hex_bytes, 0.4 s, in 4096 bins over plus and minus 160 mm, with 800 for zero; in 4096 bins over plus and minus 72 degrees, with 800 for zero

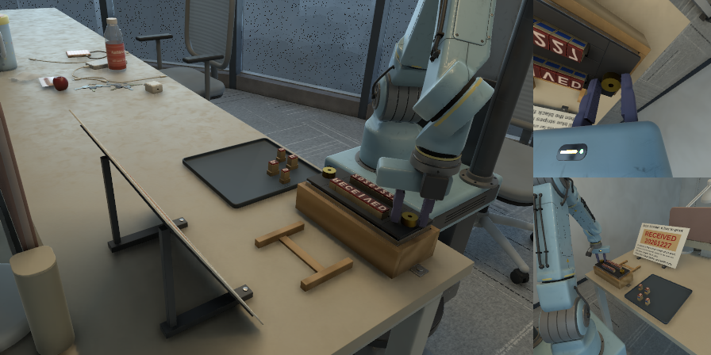R 258 376 562, 0 100 1, 98 0 -22, 30. Camera 1211, 2 49 87, 100 -5 0

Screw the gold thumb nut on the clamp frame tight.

88F7C27F77F07FB29993F
